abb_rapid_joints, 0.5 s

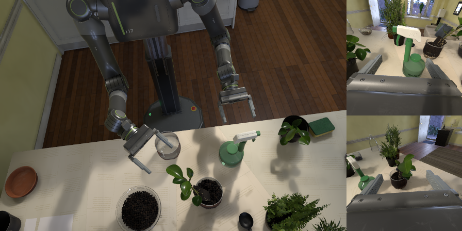R joints 32 -8 86 39 -56 137, 686 17 258, 67 69 -27, 73 -69 4, 110. L joints -11 20 118 -2 -31 -158, 516 344 164, 97 8 -24, 9 -100 0, 110. Torso joints 916. Camera 1001 141 1052, -52 -6 -85, 8 99 -12
T_ROB_R: MoveAbsJ [32.4,-7.6,85.9,39.3,-55.6,137.2], vmax, fine, tool0;
T_ROB_R: g_MoveTo 109.7;
T_ROB_L: MoveAbsJ [-11.3,19.5,117.7,-1.6,-31.2,-158.2], vmax, fine, tool0;
T_ROB_L: g_MoveTo 110.0;
Set_torso [916.0];

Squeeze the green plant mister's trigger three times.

Stop;
